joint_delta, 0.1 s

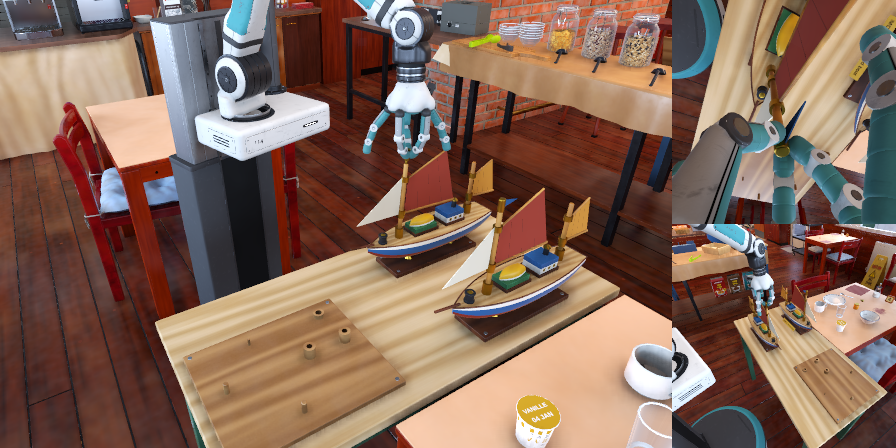R joints -10 13 109 -6 53 57, 556 64 293, 9 -7 -99, 72 -69 11, 7, tips 0 -12 145, 89 -29 145, 5 9 146, -8 10 146, -89 -29 145. Torso joints 697. Base. Camera 1147 -763 713, -60 61 -51, 72 70 -2

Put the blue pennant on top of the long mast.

R499503504499493502493t499512493i500500500m495493496r506490494l500500500
